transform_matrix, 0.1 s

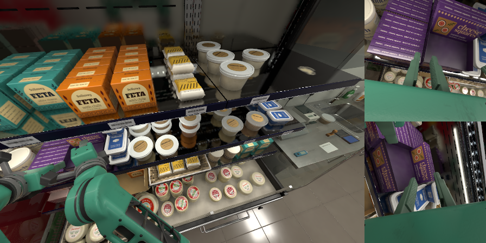R 574 251 754, 83 45 -33, 38 0 93, 40. L 563 370 699, 72 0 -70, 0 -100 0, 24. Base. Camera 277 -20 1132, 65 -17 -74, -25 -97 0
right matrix: -0.419 0.375 0.827 0.574 0.892 -0.002 0.453 0.251 0.172 0.927 -0.333 0.754; gripper: 0.040
left matrix: 0.696 0.001 0.718 0.563 0.002 -1.000 -0.001 0.370 0.718 0.002 -0.696 0.699; gripper: 0.024
base: 0.000 0.000 0.000

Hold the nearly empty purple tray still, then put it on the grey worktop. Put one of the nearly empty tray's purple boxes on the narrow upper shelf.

right matrix: -0.420 0.374 0.827 0.593 0.891 -0.003 0.454 0.263 0.172 0.927 -0.332 0.751
left matrix: 0.694 0.001 0.720 0.577 0.002 -1.000 -0.001 0.371 0.720 0.002 -0.694 0.686
